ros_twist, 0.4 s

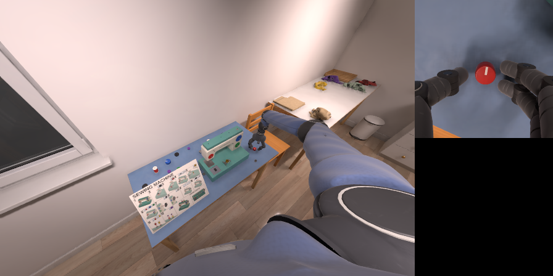R 770 -739 769, -1 1 -100, 69 72 0, 43, tips 0 -34 177, 15 32 178, -15 32 178. Base. Head -20 45. Camera 135 -38 1745, 66 -24 -71, -34 -94 0

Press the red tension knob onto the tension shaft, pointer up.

twist: {linear: {x: -0.002, y: 0.000, z: -0.022}, angular: {x: 0.00, y: 0.00, z: 0.00}}
gripper: {position: 0.044}
thumb: {thumb_x: 0.000, thumb_y: 0.000, thumb_z: 0.000}
index: {index_x: 0.000, index_y: 0.000, index_z: 0.000}
middle: {middle_x: 0.000, middle_y: 0.000, middle_z: 0.000}
cmd_vel: {linear: {x: 0.000, y: 0.000}, angular: {z: 0.000}}
head: {pan: 0.00, tilt: 0.00}
